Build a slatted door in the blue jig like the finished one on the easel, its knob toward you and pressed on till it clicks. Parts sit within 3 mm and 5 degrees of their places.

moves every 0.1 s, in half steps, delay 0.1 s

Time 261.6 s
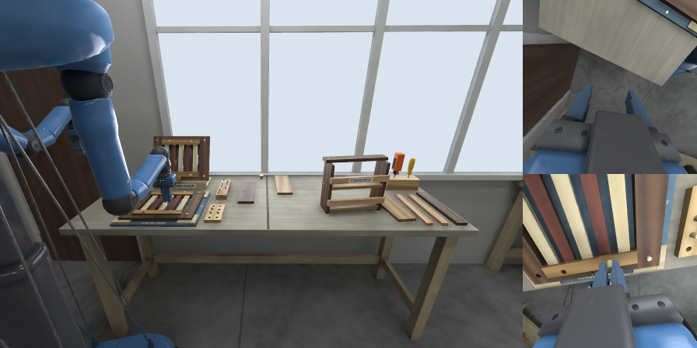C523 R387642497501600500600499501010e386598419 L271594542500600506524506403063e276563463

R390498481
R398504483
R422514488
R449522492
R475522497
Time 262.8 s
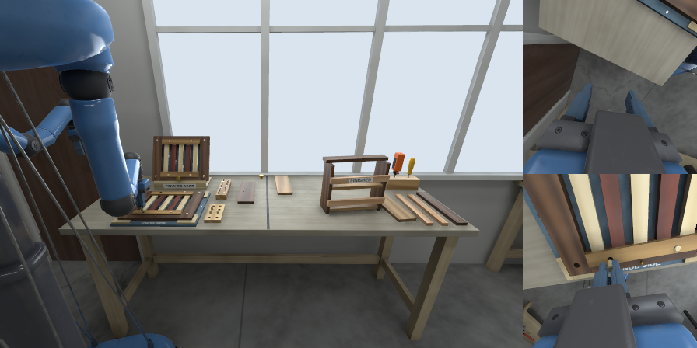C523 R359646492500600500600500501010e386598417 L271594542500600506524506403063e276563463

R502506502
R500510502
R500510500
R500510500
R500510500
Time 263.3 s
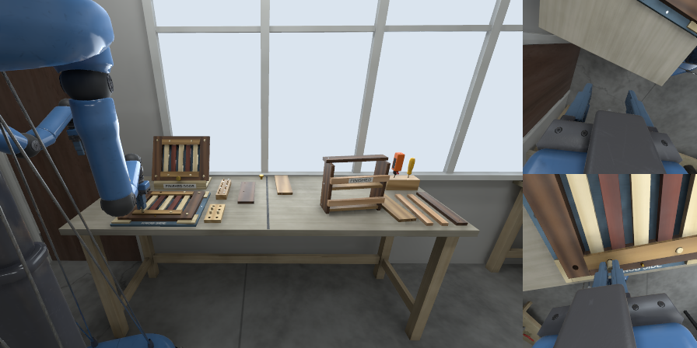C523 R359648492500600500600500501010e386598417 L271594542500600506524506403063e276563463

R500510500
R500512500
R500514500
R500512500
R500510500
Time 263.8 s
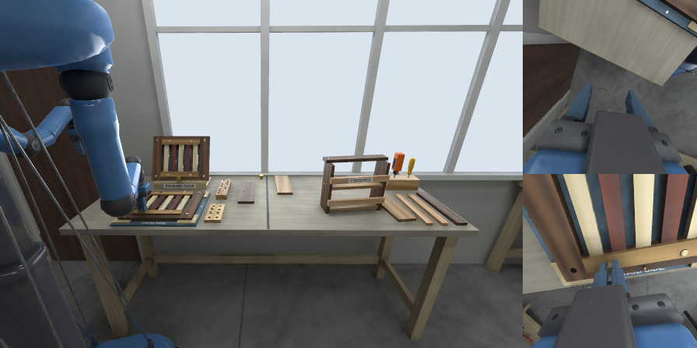C523 R359651492500600500600500501010e386598417 L271594542500600506524506403063e276563463

R500510500
R500508500
R500504500
hold
R500500500
hold
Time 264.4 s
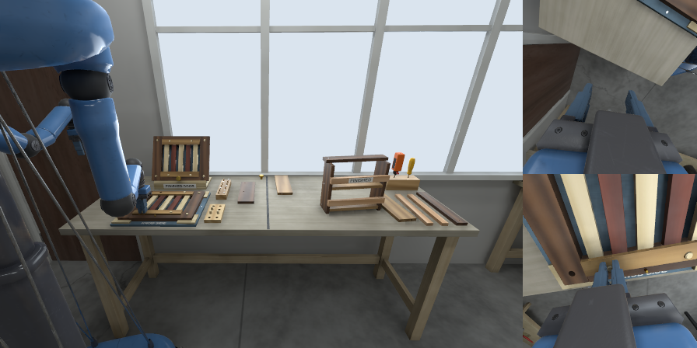C523 R359654492500600500600500501010e386598417 L271594542500600506524506403063e276563463

hold
R500500500500500500514
hold
hold
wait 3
R500498500
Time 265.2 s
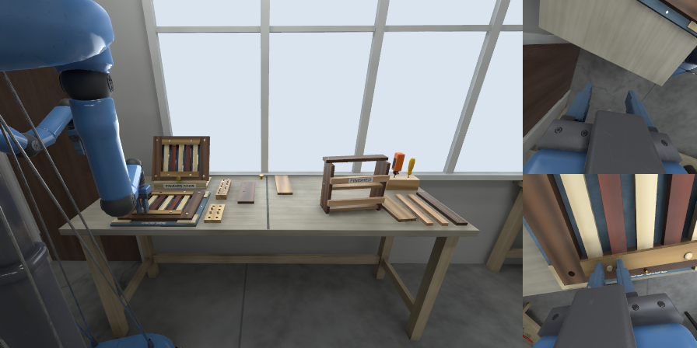C523 R359654492500600500600500501024e386598417 L271594542500600506524506403063e276563463

R500492500
R506482501
R523474503
R547472508
R577478514
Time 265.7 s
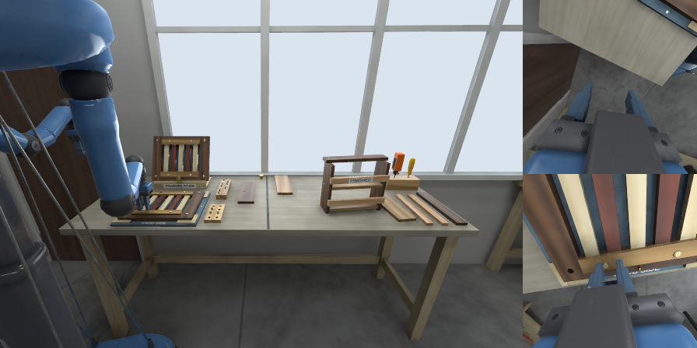C523 R363649493500600500600500501024e386598417 L270594542500600506524506403063e276563463

R597486516
R606494518
R609494520
R609494522
R609496520
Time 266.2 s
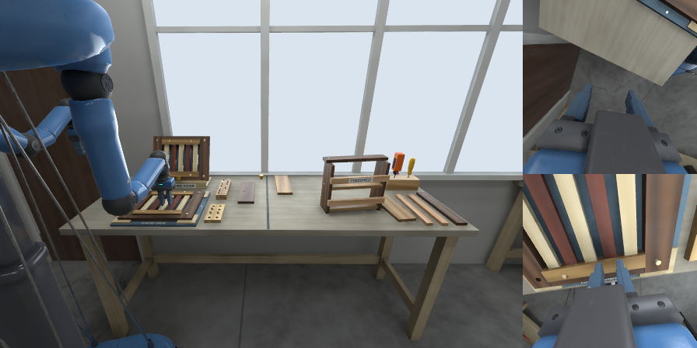C523 R387646498500600500600500501024e386598418 L271594542500600506524506403063e276563463

R609496520
R610496519
R611494521
R609494522
R607496520
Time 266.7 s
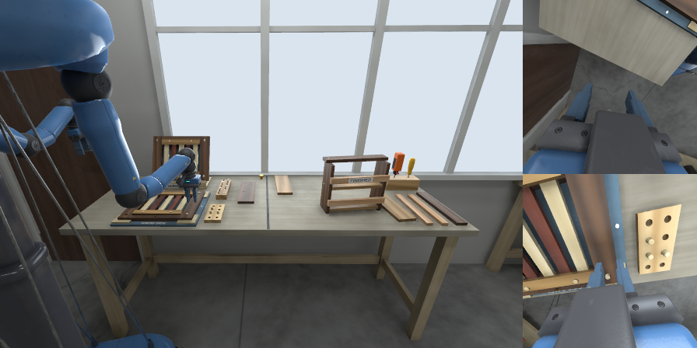C523 R419645504500600500600500501024e390597429 L271594542500600506524506403063e276563463

R596500518
R570510514
R544516507
R519516502
R504512501
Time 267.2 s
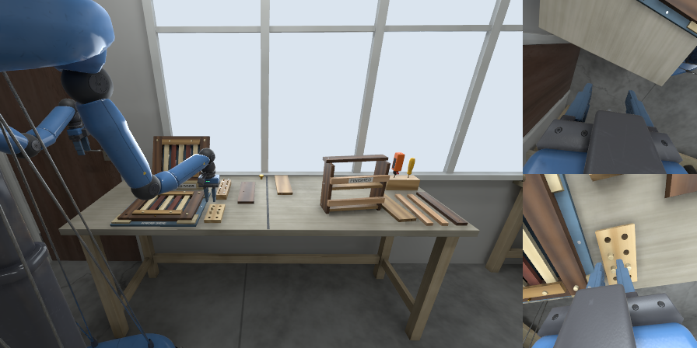C523 R439647508500600500600500501024e398594439 L271594542500600506524506403063e276563463

hold
R500502500
hold
R500500500
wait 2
R500510498
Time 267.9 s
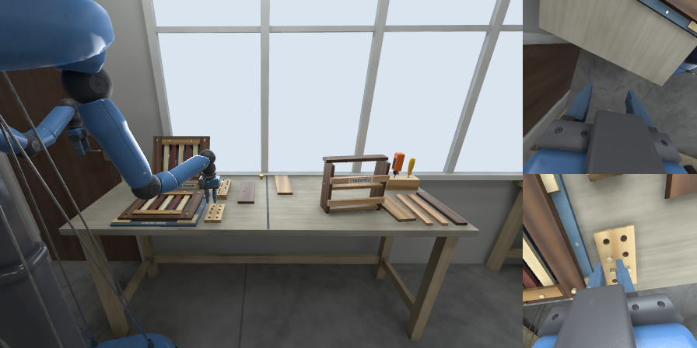C523 R439649508500600500600500501024e398594439 L271594542500600506524506403063e276563463

R500522498
R500532498
R500534500
R500526500
R500514500
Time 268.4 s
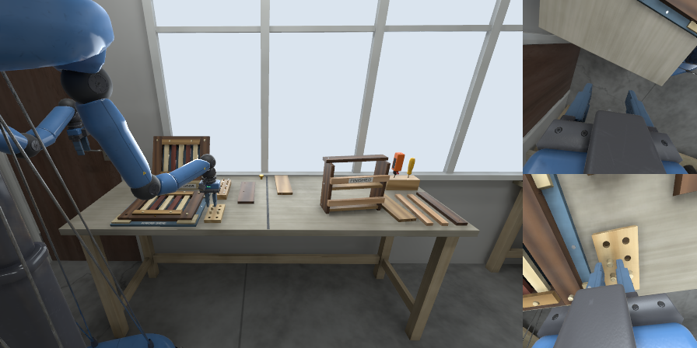C523 R439655508500600500600500501024e398594439 L271594542500600506524506403063e276563463

R500506500
hold
hold
R500498500500500500476
hold
hold
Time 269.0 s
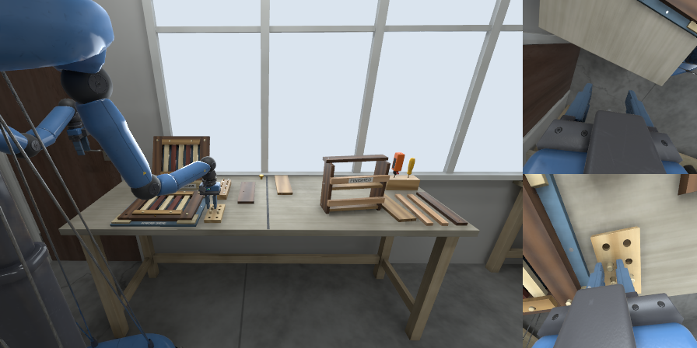C523 R439657508500600500600500501024e398594439 L271594542500600506524506403063e276563463

hold
R500500498
hold
R500498498
R500492500
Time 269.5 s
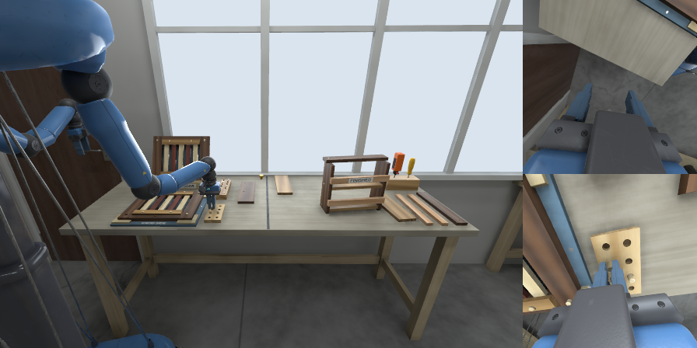C523 R439657508500600500600500501010e398594439 L271594542500600506524506403063e276563463

R500480500
R495458503
R485442507
R461446519
R435460530
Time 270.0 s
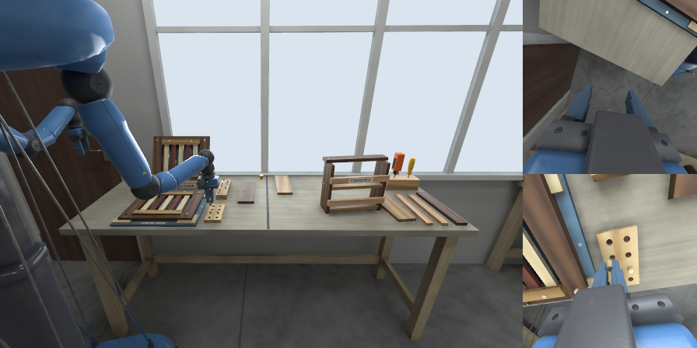C523 R437647509501600500600499501010e398594439 L271594542500600506524506403063e276563463

R415478541
R404490547500500502500
R400496548
R399496546
R398496548
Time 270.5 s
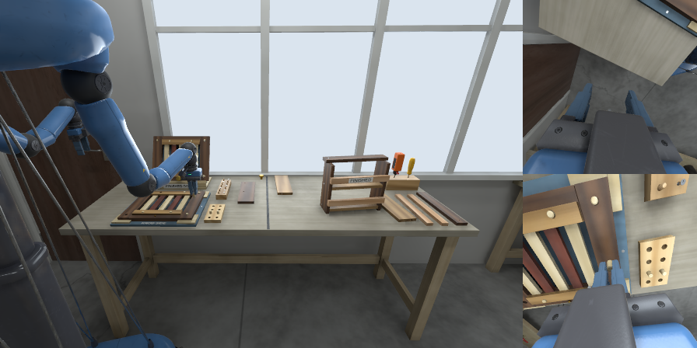C523 R412643521500600500600500501010e393594443 L271594542500600506524506403063e276563463

R400496548
R400496548
R400494548
R398494548
R400496548
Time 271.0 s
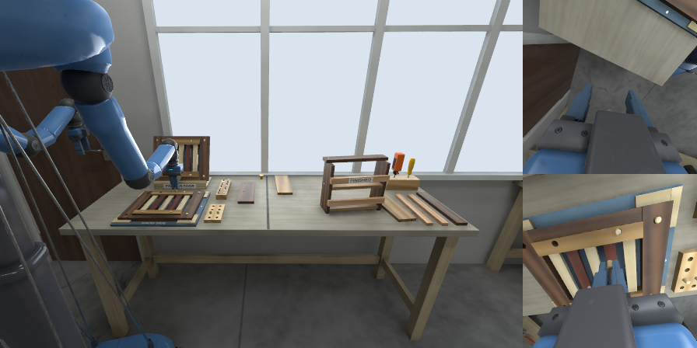C523 R384642533500600500600500501010e386591453 L271594542500600506524506403063e276563463

R404498547
R411500544
R433510531
R457520519
R480522510
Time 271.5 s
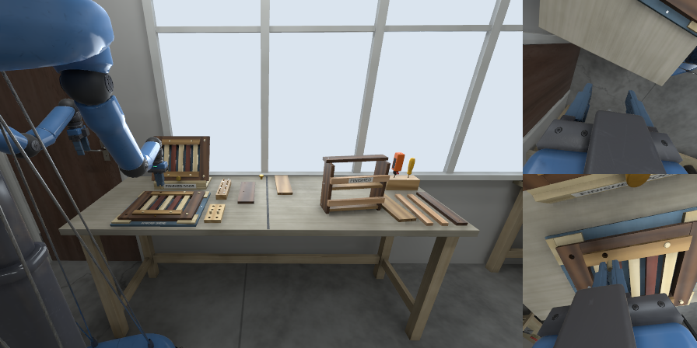C523 R361643544500600500600500501010e377584465 L270594542500600506524506403063e276563463

R497516503
hold
hold
hold
R500500498
hold
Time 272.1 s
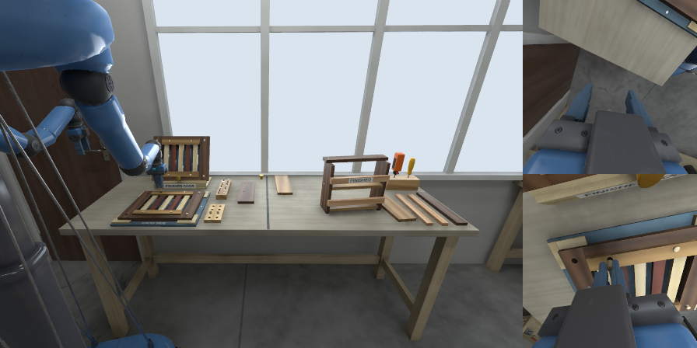C523 R359646545500600500600500501010e376583467 L271594542500600506524506403063e276563463

hold
hold
R500502500
R500506500
R498510500
R498510500
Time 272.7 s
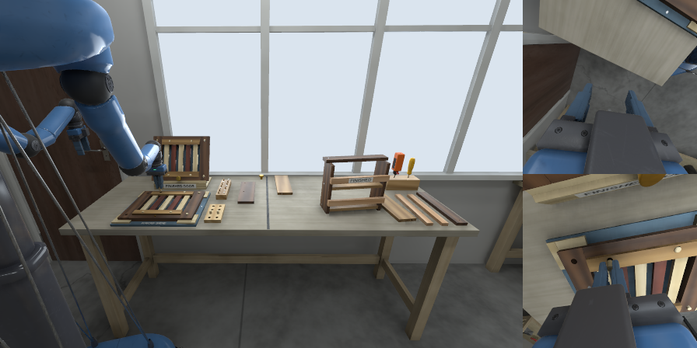C523 R359647545500600500600500501010e375583467 L271594542500600506524506403063e276563463

R500510500
R500510500
R500508500
R500508500
R500510498
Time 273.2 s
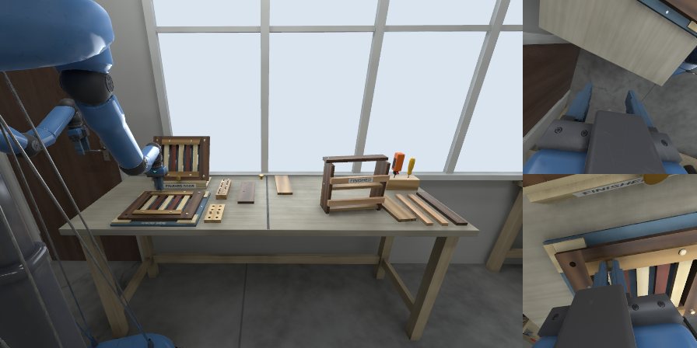C523 R359650545500600500600500501010e375582467 L271594542500600506524506403063e276563463

R500510498
R500510500
R500510500
R500510500
hold
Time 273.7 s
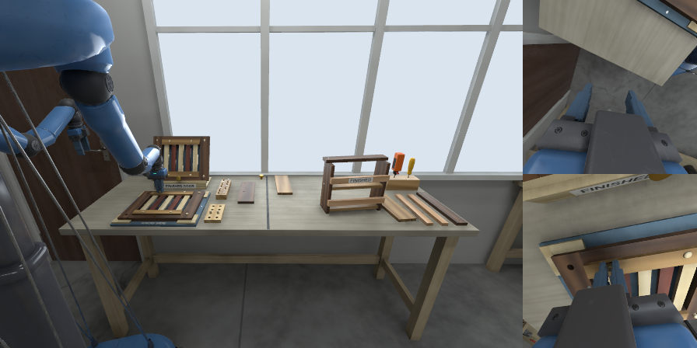C523 R359653545500600500600500501010e375582468 L271594542500600506524506403063e276563463

hold
hold
R502498500500500500514
hold
hold
R500500498
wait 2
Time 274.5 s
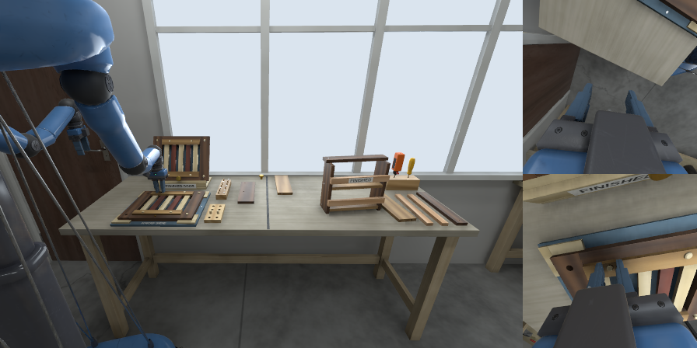C523 R359653545500600500600500501024e375582468 L271594542500600506524506403063e276563463

R500496500
R502488500
R511478494
R531472483
R555474470
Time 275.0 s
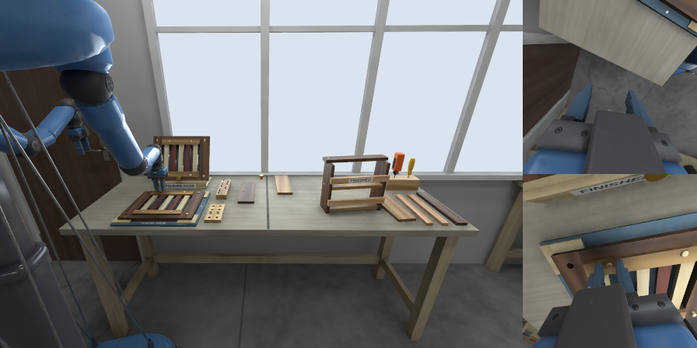C523 R360651544500600500600500501024e376583466 L271594542500600506524506403063e276563463

R581482456
R597490447
R603496445
R603498445
R602496443
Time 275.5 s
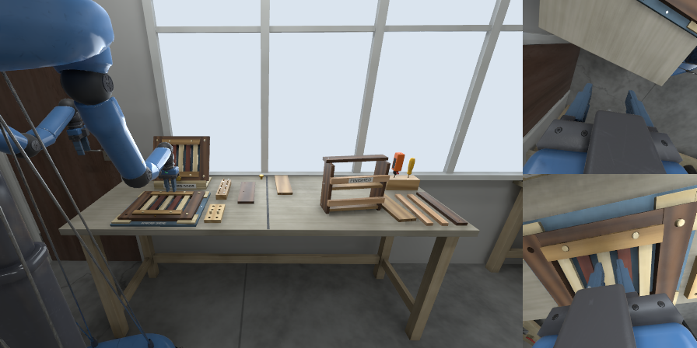C523 R382646533499600500600501501024e385590453 L271594542500600506524506403063e276563463

R603496445
R603496445
R603496445
R604496443
R604496443
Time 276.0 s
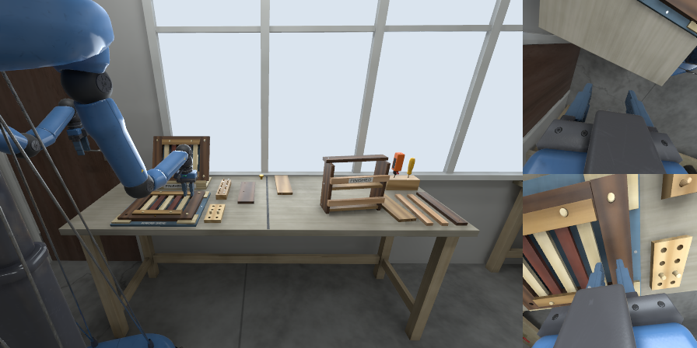C523 R411645518499600500600501501024e392594441 L271594542500600506524506403063e276563463

R603496445
R601496448
R599498448
R587504455
R563512468
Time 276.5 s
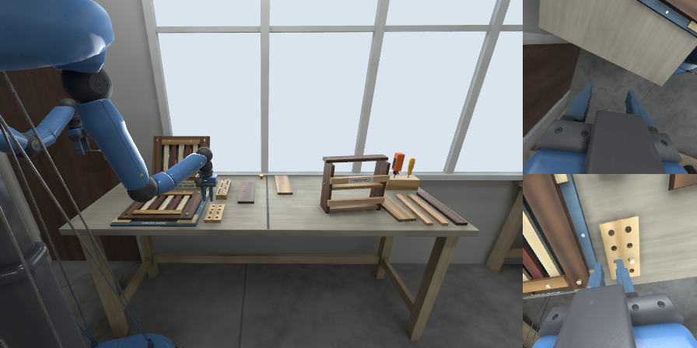C523 R439645504499600500600501501024e397595436 L271594542500600506524506403063e276563463

R537518482
R515516493
R502512498
hold
hold
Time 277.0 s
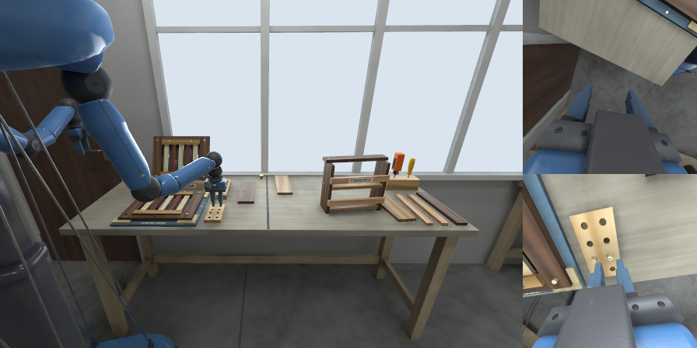C523 R448648499500600500600500501024e400595436 L271594542500600506524506403063e276563463

hold
R500510500
R500522500
R500532500
R500534500
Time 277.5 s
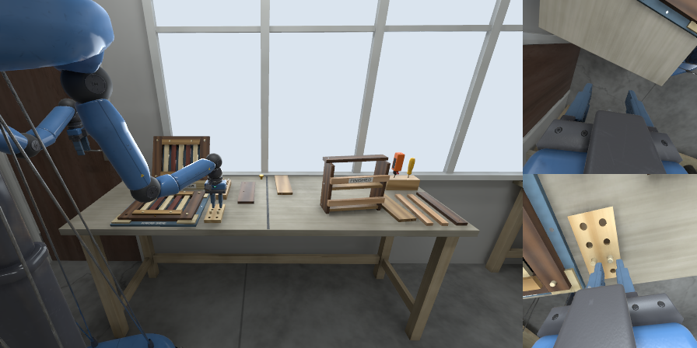C523 R448651499500600500600500501024e400595436 L271594542500600506524506403063e276563463

R500526500
R500516500
hold
hold
hold
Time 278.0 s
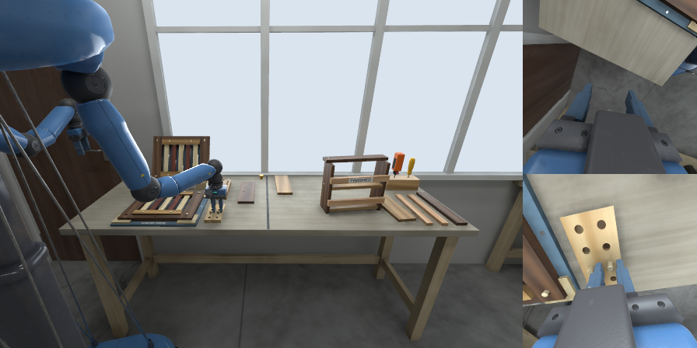C523 R448657499500600500600500501024e400595436 L271594542500600506524506403063e276563463

R500500500500500500476
hold
hold
hold
hold
hold
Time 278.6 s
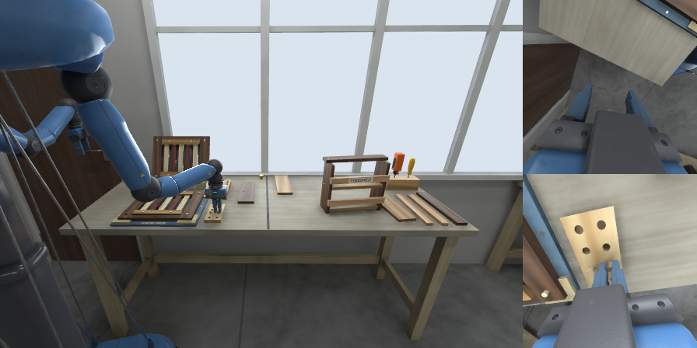C523 R448657499500600500600500501011e400595436 L271594542500600506524506403063e276563463

R500494498
R500484498
R496468499
R487446499
R463442498
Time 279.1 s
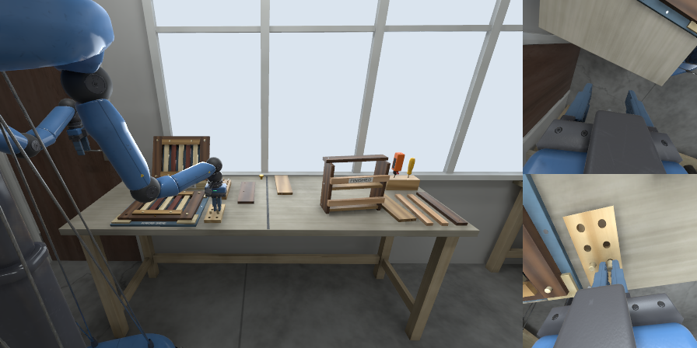C523 R448655499500600500600500501010e399595435 L271594542500600506524506403063e276563463

R432458496500500500500
R407476493
R388490491
R379498491
R379500491
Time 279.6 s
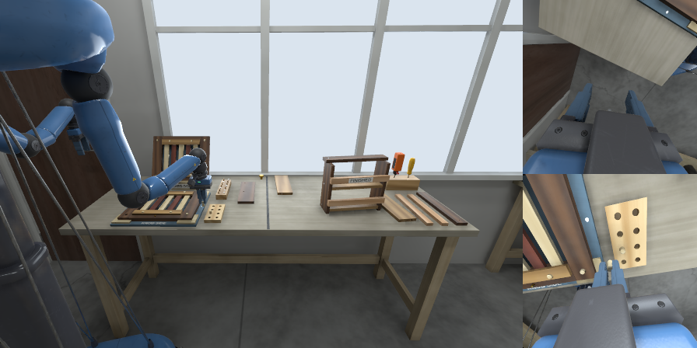C523 R428644498501600500600499501010e391597428 L271594542500600506524506403063e276563463

R380500493
R380500493
R379500491
R379500491
R380500493
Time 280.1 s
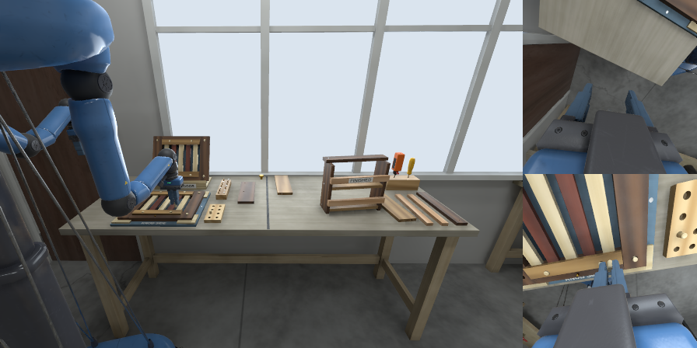C523 R395643495501600500600499501010e385598416 L271594542500600506524506403063e276563463

R380500493
R379500491
R378500491
R380502493
R384504494500500502500
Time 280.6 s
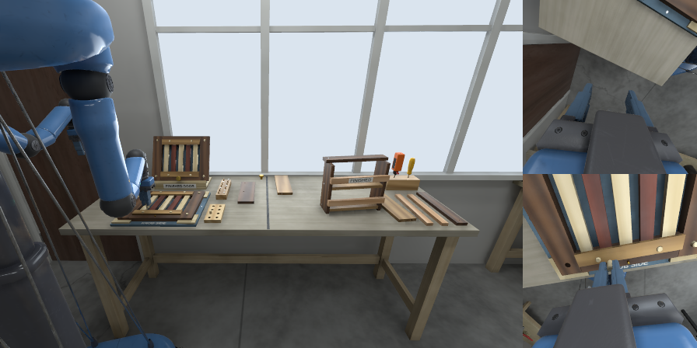C523 R362643492501600500600499501010e386598417 L271594542500600506524506403063e276563463

R399510495
R426520497
R456524497
R484520499
R498514500
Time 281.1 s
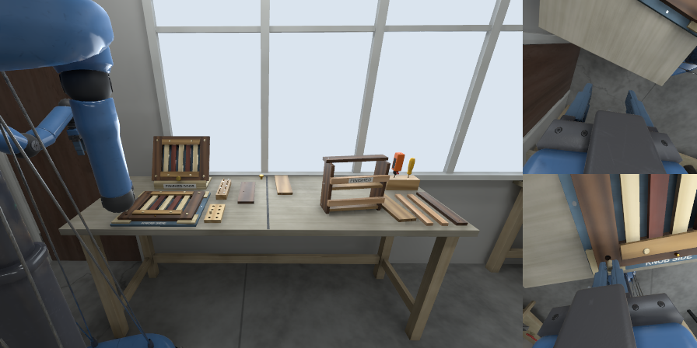C523 R340647490501600500600499501010e382597423 L270594542500600506524506403063e276563463

hold
hold
hold
hold
hold
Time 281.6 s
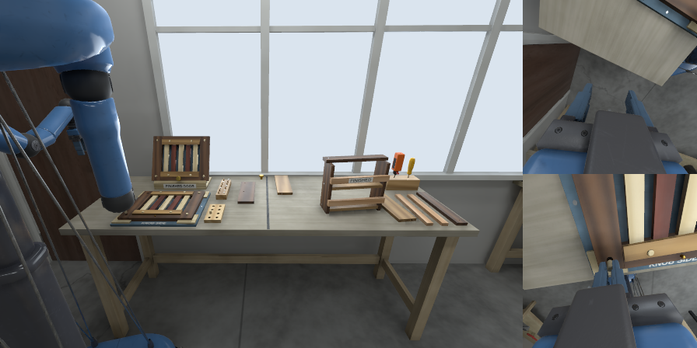C523 R339649490500600500600500501010e382597423 L271594542500600506524506403063e276563463

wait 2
R500504500
R500508500
R500510500
R500510500
R500510500
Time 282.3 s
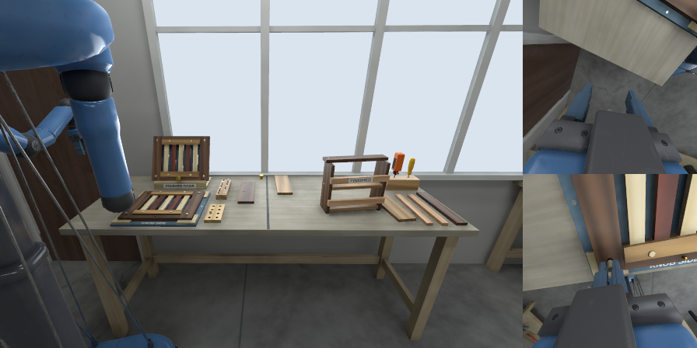C523 R339650490500600500600500501010e382597423 L271594542500600506524506403063e276563463

R500510500
R500510500
R500510500
R500508500
R500508498
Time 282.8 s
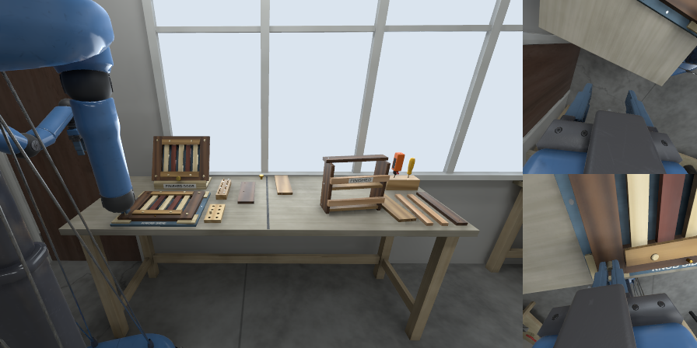C523 R339653490500600500600500501010e382597423 L271594542500600506524506403063e276563463

R500510498
R500512500
hold
hold
hold
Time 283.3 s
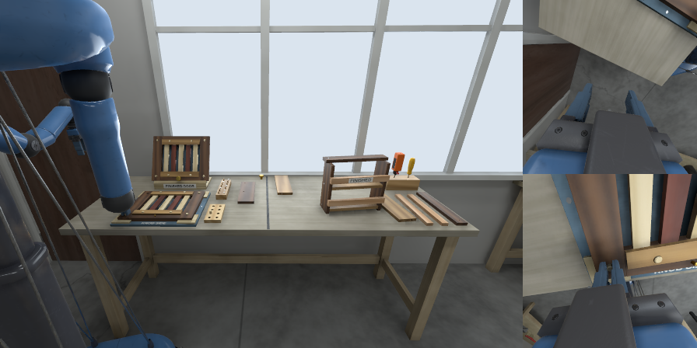C523 R339656490500600500600500501010e382597423 L271594542500600506524506403063e276563463

hold
R500498500500500500514
hold
hold
hold
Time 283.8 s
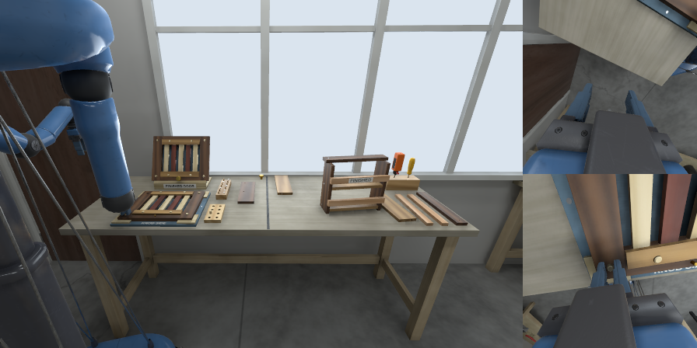C523 R339655490500600500600500501023e382597423 L271594542500600506524506403063e276563463

hold
R500500498
R500496498
R502486500
R512474499
R531464502
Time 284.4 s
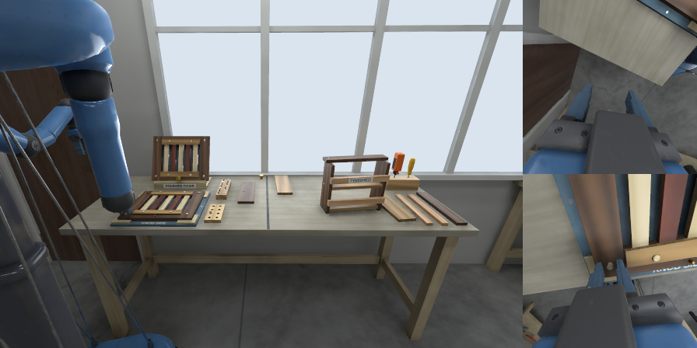C523 R340653490500600500600500501024e382597423 L271594542500600506524506403063e276563463

R558466504
R587476506
R608488508
R616494508
R620496507
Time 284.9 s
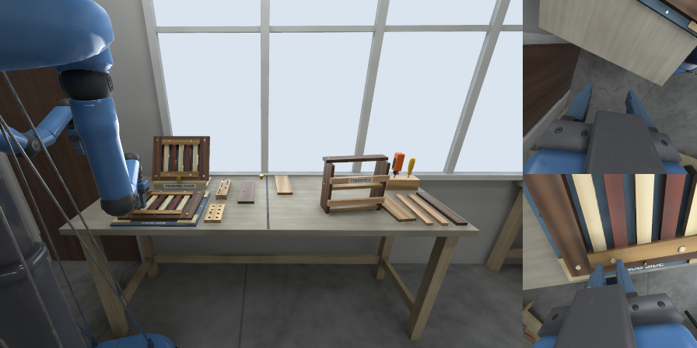C523 R361647492499600500600501501024e385598418 L271594542500600506524506403063e276563463

R621494509
R619496509
R619496509
R621496509
R621496509
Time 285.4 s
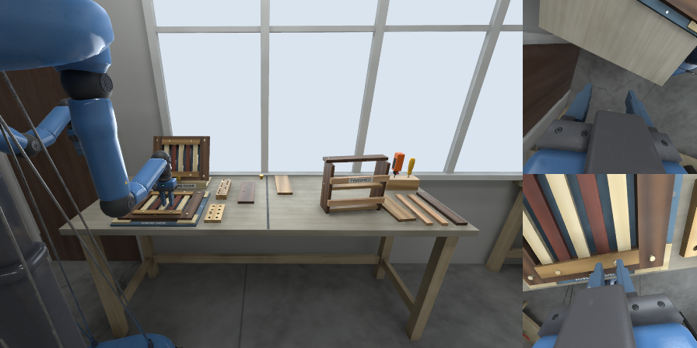C523 R390646495499600500600501501024e385598416 L271594542500600506524506403063e276563463

R621496509
R621496509
R619496509
R615496510
R598502508
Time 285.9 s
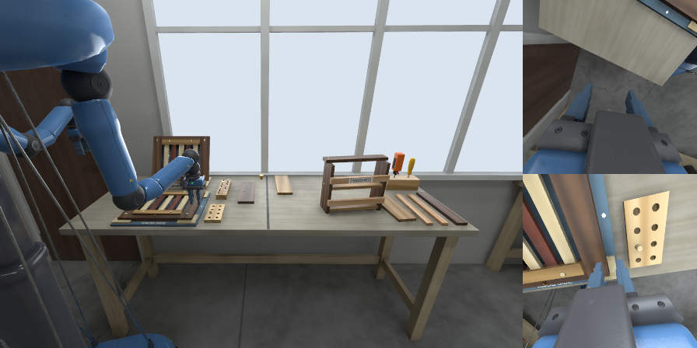C523 R426645498499600500600501501024e389597426 L271594542500600506524506403063e276563463

R573512507
R542518505
R517516503
R502512500
hold
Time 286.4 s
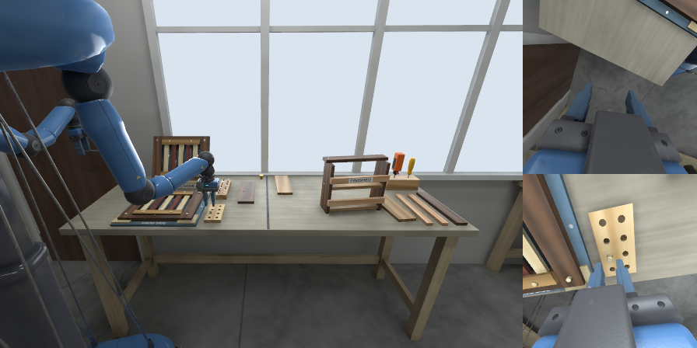C523 R439648499500600500600500501024e396596433 L271594542500600506524506403063e276563463

hold
hold
hold
R500510500
R500522500
R500530498
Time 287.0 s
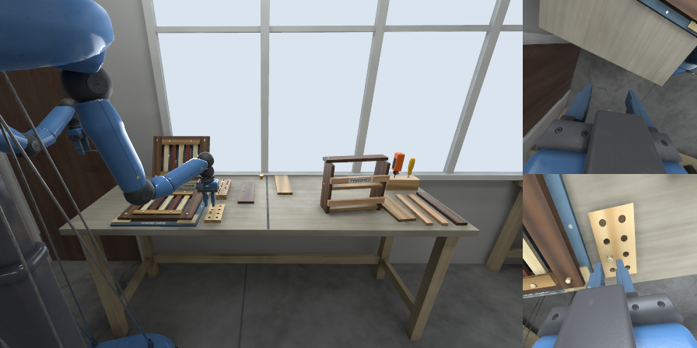C523 R439649499500600500600500501024e395596432 L271594542500600506524506403063e276563463

R500534498
R500528498
R500516500
hold
R500500500
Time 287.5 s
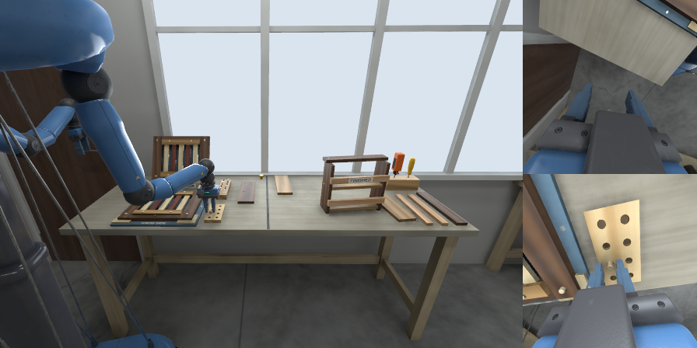C523 R439657499500600500600500501024e395596432 L271594542500600506524506403063e276563463

hold
hold
R500500500500500500476
hold
hold
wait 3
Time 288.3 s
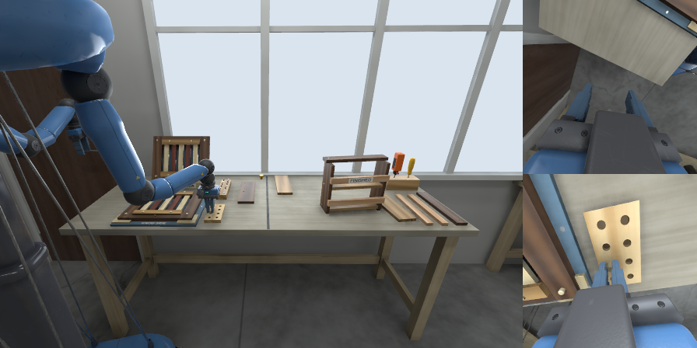C523 R439657499500600500600500501011e395596432 L271594542500600506524506403063e276563463

R500494498
R500484498
R496468501
R489446506
R467442517
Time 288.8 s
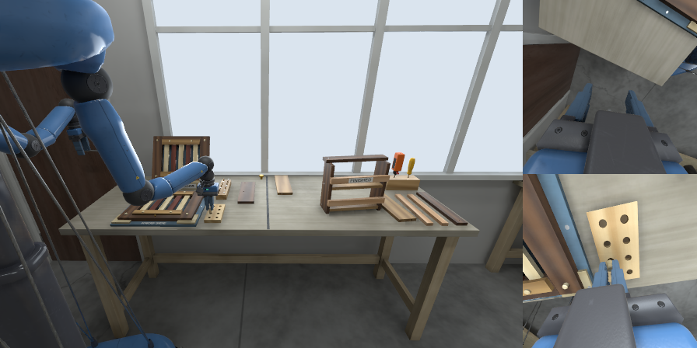C523 R438652499500600500600500501010e395596432 L271594542500600506524506403063e276563463

R439458531
R413476541
R398490550
R393498554
R393500554
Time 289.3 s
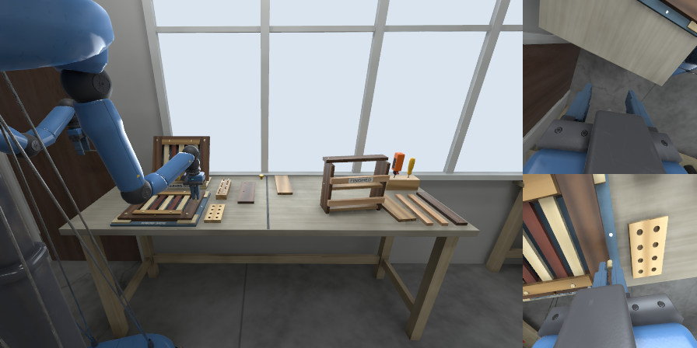C523 R417644509501600500600499501010e392596434 L271594542500600506524506403063e276563463

R393498554
R391498556
R389498554
R391498554
R391498556
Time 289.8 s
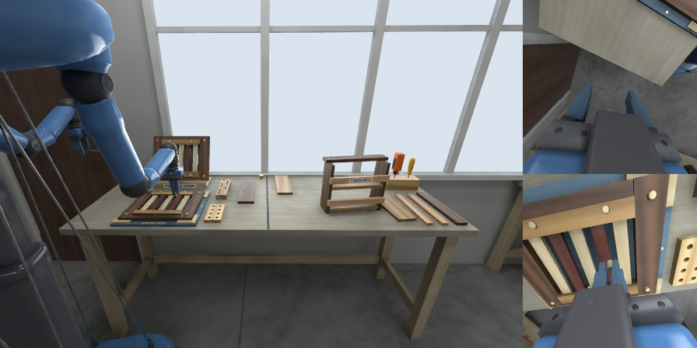C523 R388643523501600500600499501010e387594443 L271594542500600506524506403063e276563463

R391498556
R391498554
R391498554
R393498554
R397500553
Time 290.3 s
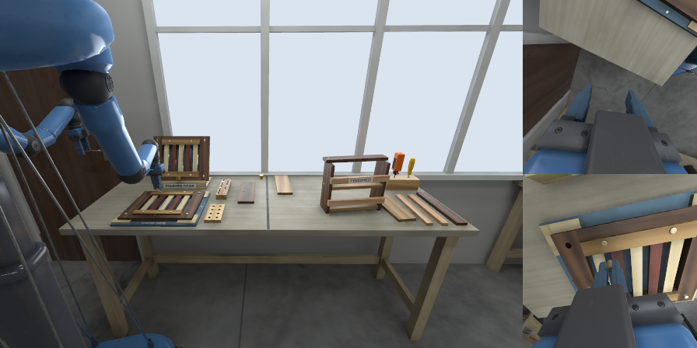C523 R357643538501600500600499501010e377587458 L271594542500600506524506403063e276563463

R411508544
R435518532
R463522520
R488520509
R500512502
